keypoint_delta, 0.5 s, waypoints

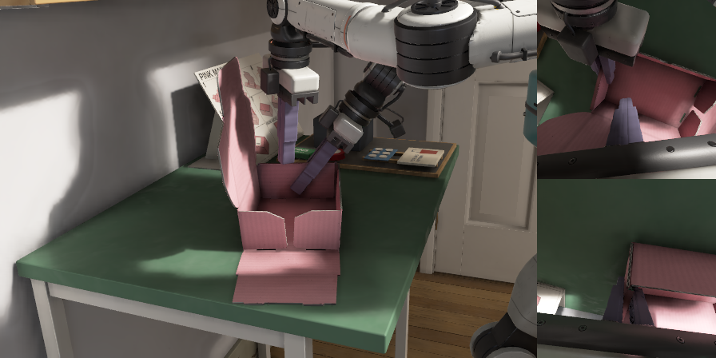R 41 370 1010, -61 79 6, -10 0 -99, 10. L 17 288 938, -7 98 17, 36 18 -92, 0. Camera 1200, -2 33 94, 100 5 0

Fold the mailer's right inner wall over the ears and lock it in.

R500500500500501506498501494 L499500387491500479496501490
